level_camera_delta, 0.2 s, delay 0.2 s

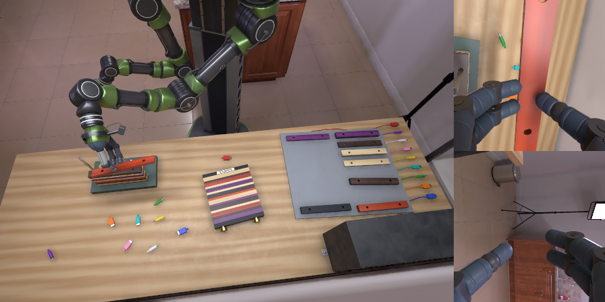R -720 956 810, -90 26 -36, -24 -97 -10, 34, tips 0 -26 146, 12 25 146, -12 25 146. L -369 749 350, 18 90 -40, 15 -43 -89, 14, tips 0 15 143, 12 -17 146, -12 -17 146. Base. Camera 1923, 0 88 47, 100 0 0

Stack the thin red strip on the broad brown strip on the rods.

R500500500500500500499t500500499i500499500m500499500 L443502542518511514486t500472483i500520492m500519493 B500500500
